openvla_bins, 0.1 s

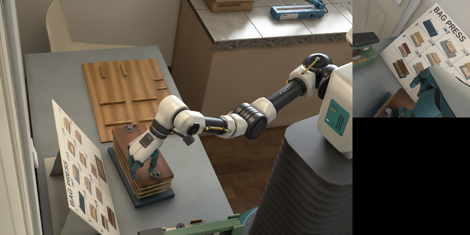R -103 168 1463, -12 74 67, -77 35 -52, 27, tips 18 19 124, 15 79 125, 6 44 74, -10 40 66, -21 39 59. Base. Camera 1251, 12 -74 -67

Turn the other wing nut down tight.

134 129 128 128 128 128 82 127 127 128 128 128 128 128 128 128 128 128 128 128 128 128 128 128 128
